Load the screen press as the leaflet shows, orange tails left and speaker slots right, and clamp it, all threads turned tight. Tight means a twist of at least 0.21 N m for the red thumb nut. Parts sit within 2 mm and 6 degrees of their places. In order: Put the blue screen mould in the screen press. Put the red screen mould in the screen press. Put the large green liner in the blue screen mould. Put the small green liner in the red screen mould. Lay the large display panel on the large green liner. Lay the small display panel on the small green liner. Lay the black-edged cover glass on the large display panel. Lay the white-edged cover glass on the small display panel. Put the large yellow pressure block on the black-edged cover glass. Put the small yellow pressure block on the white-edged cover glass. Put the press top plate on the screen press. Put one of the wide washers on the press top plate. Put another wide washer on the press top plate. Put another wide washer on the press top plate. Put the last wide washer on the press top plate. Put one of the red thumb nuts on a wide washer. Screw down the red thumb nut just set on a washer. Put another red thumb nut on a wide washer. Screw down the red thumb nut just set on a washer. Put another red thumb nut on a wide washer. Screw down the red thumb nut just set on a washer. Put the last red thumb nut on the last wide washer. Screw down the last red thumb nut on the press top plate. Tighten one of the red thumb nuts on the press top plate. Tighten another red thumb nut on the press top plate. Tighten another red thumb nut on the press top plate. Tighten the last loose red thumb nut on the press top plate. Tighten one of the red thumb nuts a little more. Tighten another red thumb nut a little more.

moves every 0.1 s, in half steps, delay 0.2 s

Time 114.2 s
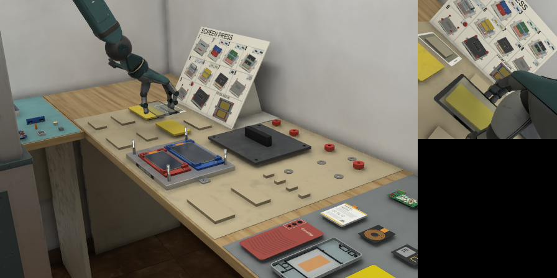C522 R451623630502600501585498553069t515505624i521589626m504588625e387497585

hold
hold
hold
B497500500
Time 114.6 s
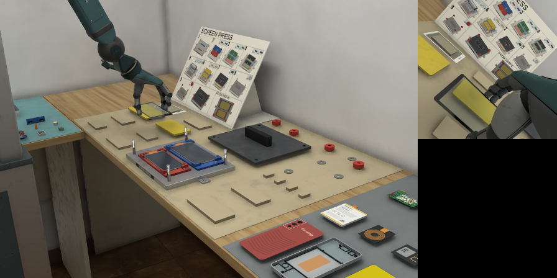C522 R448623627502600501585498553069t515505624i521589626m504588625e386496585

B488500500
B476500500
B463500500
B453500500
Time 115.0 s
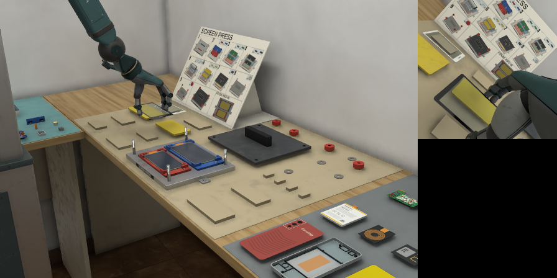C522 R449623626502600501585498553069t515505624i521589626m504588625e387496583

B445500500
B440500500
B438500500
B438500501
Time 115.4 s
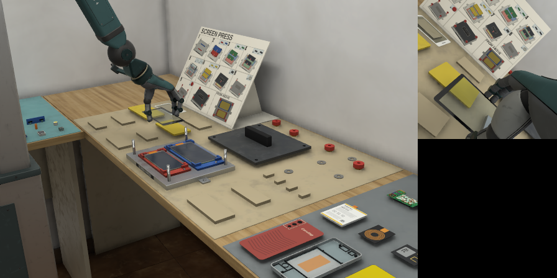C522 R459623609502600501585498553069t515505624i521589626m504588625e397496566

B441500501
B447500500
B456500500
B466500500
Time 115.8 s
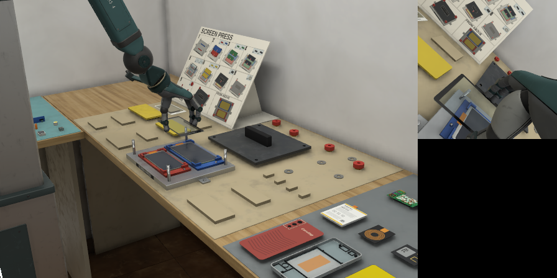C522 R473623587501600501585498553069t515505624i521589626m504588625e411496544

B478500500
hold
hold
hold
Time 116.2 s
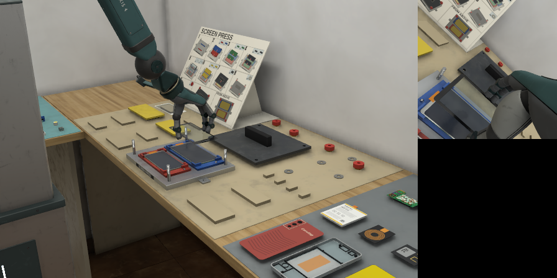C522 R482623573501600501585498553069t515505624i521589626m504588625e420496531

hold
hold
hold
hold
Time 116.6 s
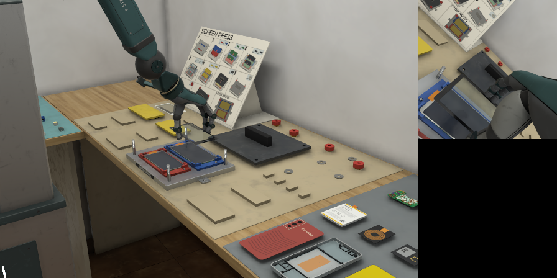C522 R482623573501600501585498553069t515505624i521589626m504588625e420496530

R498516503
R497532505500498500500
R496538507
R496538507
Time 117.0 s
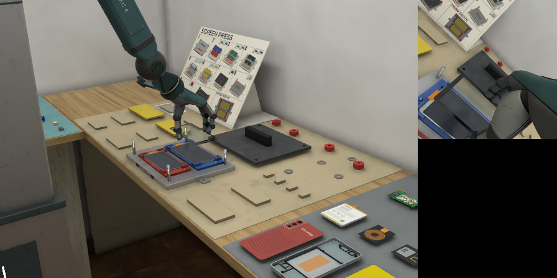C522 R481624574501600501585498553069t515505624i521589626m504588625e420497531

R495534504
R499528502
R499522502
R500518500
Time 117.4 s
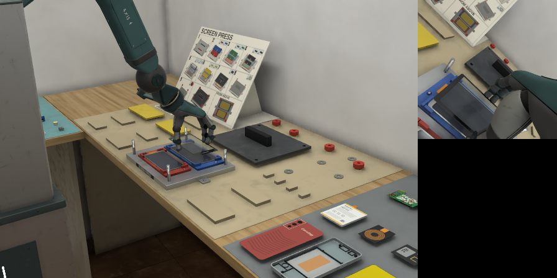C522 R480633575501600501584498554069t515505624i521589626m504588625e424502534

R500510500
hold
hold
Rt501504500i500498500
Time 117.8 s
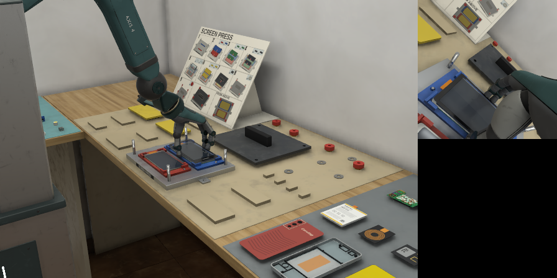C522 R481637575501600501584498554069t515505624i521589626m504588625e425505535

Rt500501500i500499500m500499500
Rt500499500i500501500m500501500
Rt500497500i500503500m500504500
Rt500495500i500505500m500506500
Rm500504500
Ri500502500m500502500
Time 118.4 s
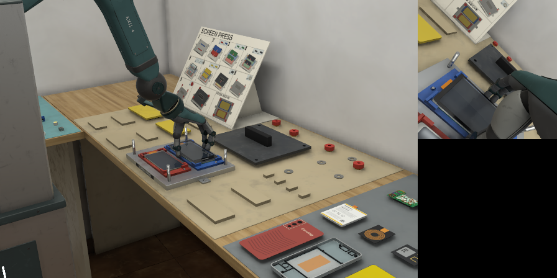C522 R480637575501600501584498554072t515503624i521590626m504590625e425505535

Rt500499500
R500496500
R500478500
R503458502t500505500i500496500m500496500
R516440512t500506501i500498500m500499500
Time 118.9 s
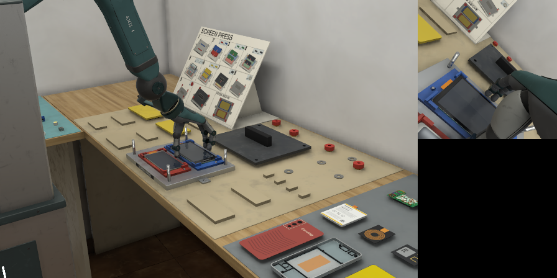C522 R480636575501600501584498554080t515499624i521594626m504594625e425505535

R532436525t500504500i500497500m500497500
R556460542500498500500t500504500
R575486557t500499500i500501500m500499500
R582500561t500499500i500499500m500499500
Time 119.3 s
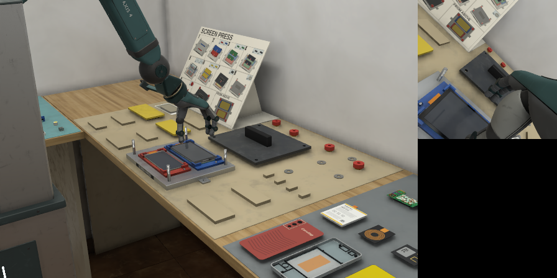C522 R484625578501600501584498554073t515504625i521591626m504592625e421499533

R580500560
R571498552i500499500
R558500544
R542500531
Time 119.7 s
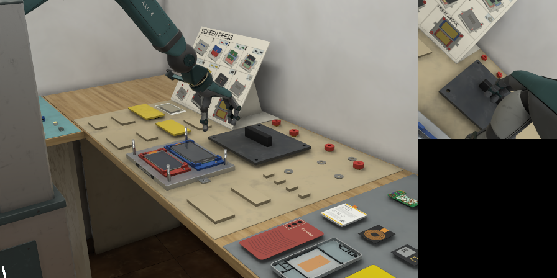C522 R501623590501600501584499555072t515504624i521590626m504590625e427508537

R526500519
R512500510
hold
hold
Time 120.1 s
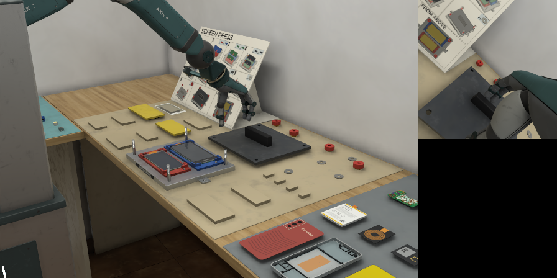C522 R511623597501600501584499555072t515504624i521590626m504590625e430517539

hold
hold
B505500500
B513500500
R499500502498498499500 B523500500
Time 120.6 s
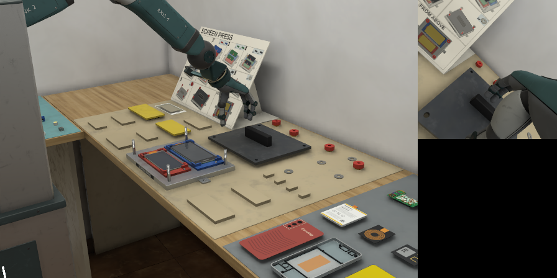C522 R511623598501600501584498555072t515504624i521590626m504590625e431517540

B532500500
R499500502500500500500 B541500500
B548500500
B555500500
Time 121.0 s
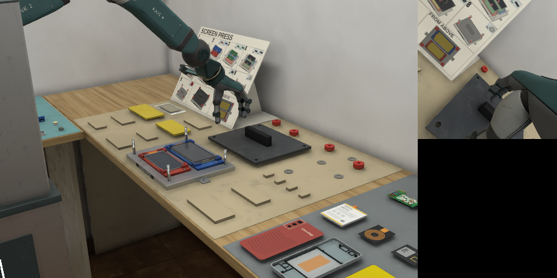C522 R507623605502600501583498556072t515504624i521590626m504590625e426517548

B560500500
B564500500
B567500500
B569500500
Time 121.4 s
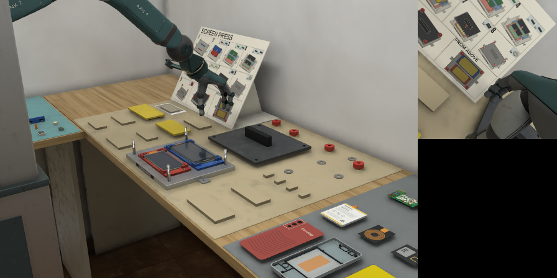C522 R494623626501600501583498555072t515504624i521590626m504590625e413517567

B568500500
B567500500
B564500500
B560500500
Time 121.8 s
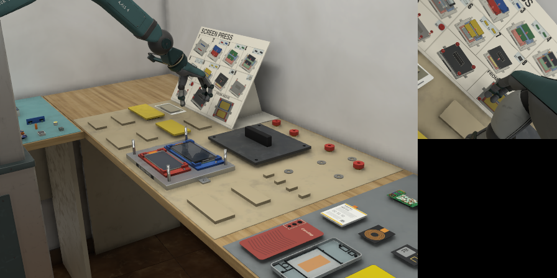C522 R478623651502600501583498555072t515504624i521590626m504590625e398517593

B555500500
B549500500
B541500500
B533500500
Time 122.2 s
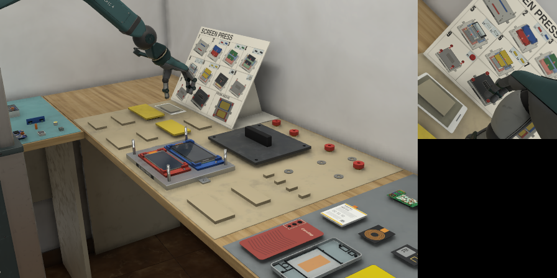C522 R464623673502600501583498555072t515504624i521590626m504590625e384517615

B524500500
B515500500
hold
hold
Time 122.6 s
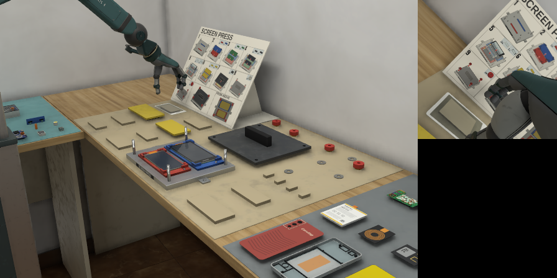C522 R456623686502600501583498555072t515504624i521590626m504590625e376517628

R501502498m500501500 B500500500
R500516500
R502532501
R504548498
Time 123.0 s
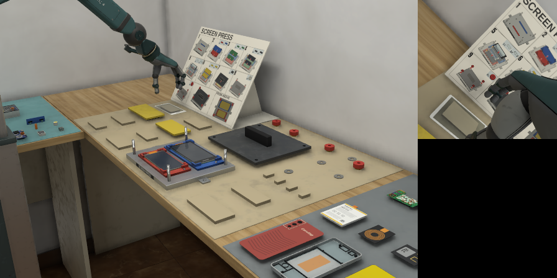C522 R456623687501600501583498555072t515504624i521590626m504590625e375517629

R505558496
R503554499500502500500
R500546500
R501534498
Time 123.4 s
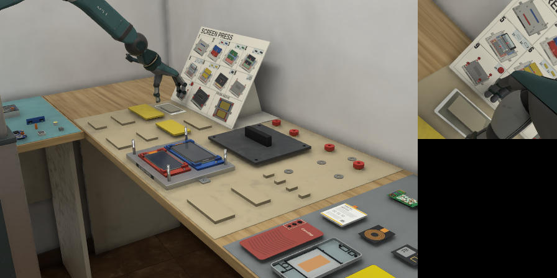C522 R457633687501600501583498555072t515504624i521590626m504591625e377524631

R501522498
R498512499
hold
hold
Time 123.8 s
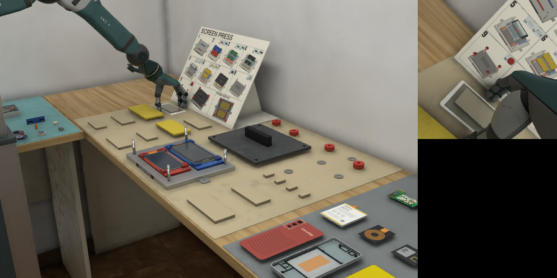C522 R457641687501600501584499555072t515504624i521590626m504591625e379530632

Rt500505500i500496500m500495500
hold
Ri500496500m500495500
Rt500504500i500496500m500495500
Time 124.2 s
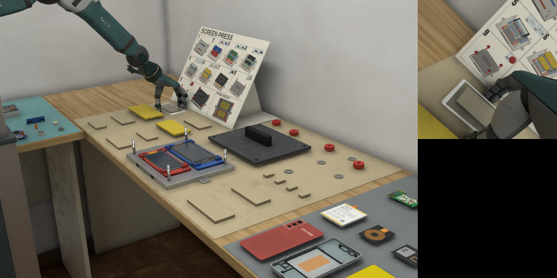C522 R457641687501600501584498555067t515506624i521588626m504588625e379530632

Rt500504500i500496500m500495500
Rt500504500i500495500m500495500
Rt500501500i499500500m500499500
Rt500505500i500498500
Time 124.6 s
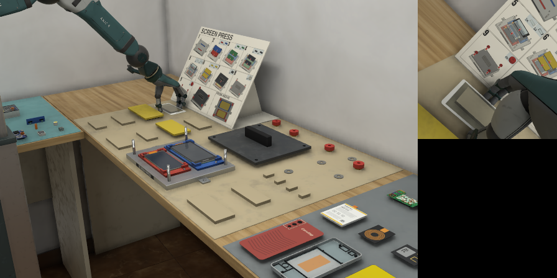C522 R457641687501600501584498555060t516509624i521584626m504583625e379530632

Rt500506500
Ri500497500m500498500
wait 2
R500482500
R500458500
R495430497
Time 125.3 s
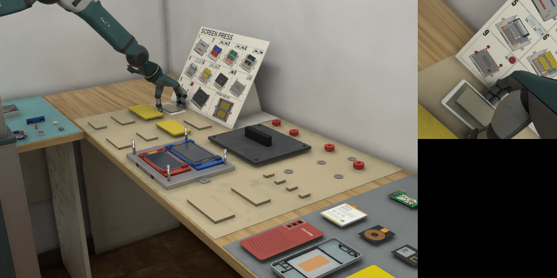C522 R457641687501600501584498555059t516509625i521583626m504583626e379530632

R485414490
R457434468
R429464448
R415486437
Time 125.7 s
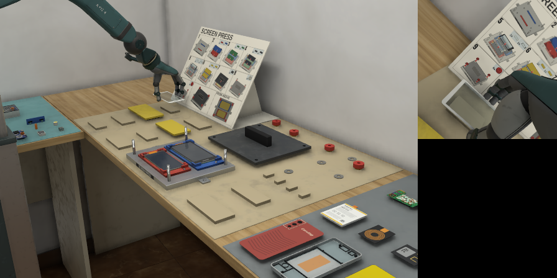C522 R455628686502600501584498555059t516509625i521583626m504583626e376519629

R410496433
R410500433499502502500
R410502433
R410502433
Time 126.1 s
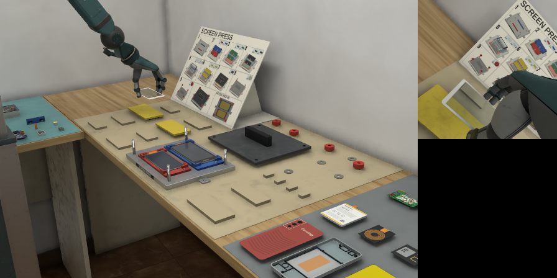C522 R438623673502600501584497554059t516509625i521583626m504583626e368503624

R412502433499502502500
R421502441
R434502451
R451502465
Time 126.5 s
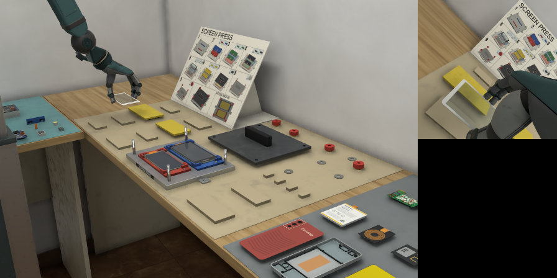C522 R418623659502600501585497553059t516509625i521583626m504583626e361492619

R470500476
R486500489
hold
hold
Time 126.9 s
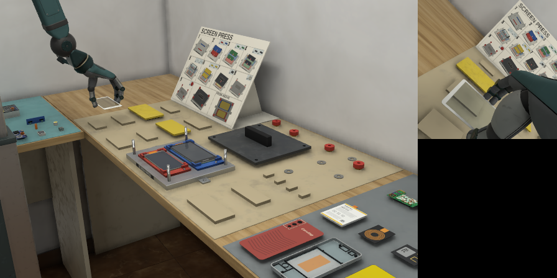C522 R407623651502600501585498553059t516509625i521583626m504583626e358488616

hold
B498500500
B491500500
B481500500
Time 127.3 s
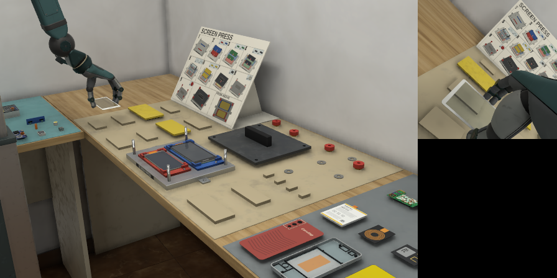C522 R407623650502600501585498553059t516509625i521583626m504583626e358488616

B472500500
B463500500
B455500500
B447500500
